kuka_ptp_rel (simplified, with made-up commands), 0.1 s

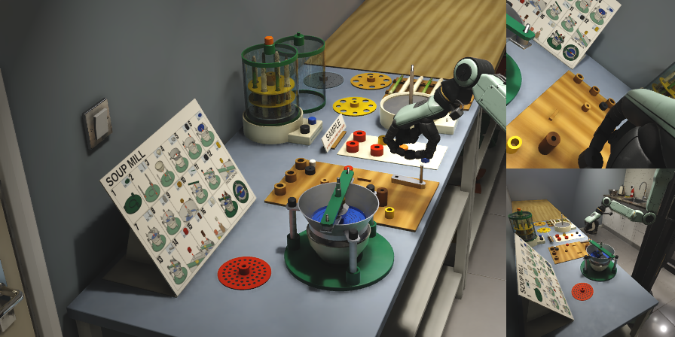R joints 33 -5 115 24 -78 -37, 487 -153 126, 4 0 -100, 100 9 4, 10, tips 23 35 129, 24 75 130, 8 54 76, -14 52 67. Torso joints 826. Base. Camera -66 1457 1059, 46 -74 -49, -87 -50 -6

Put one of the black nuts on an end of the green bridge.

PTP_REL {A1 -0.31, A2 0.26, A3 0.55, A4 0.53, A5 -1.21, A6 -0.69}
GRIP(0.0)
